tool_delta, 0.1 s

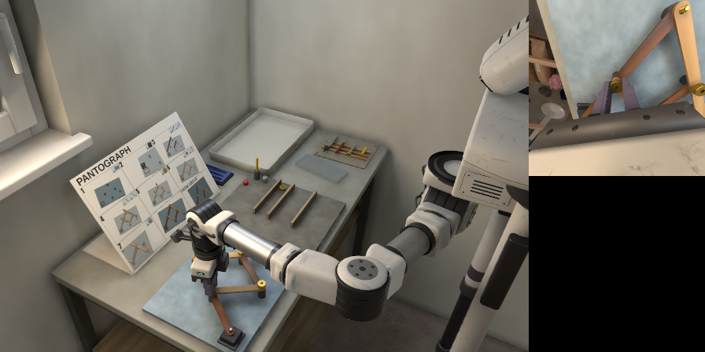R -125 865 733, -1 100 0, 22 0 97, 20. Camera 928, 0 59 81, 100 -1 0

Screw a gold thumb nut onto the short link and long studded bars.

R500500501500500488515
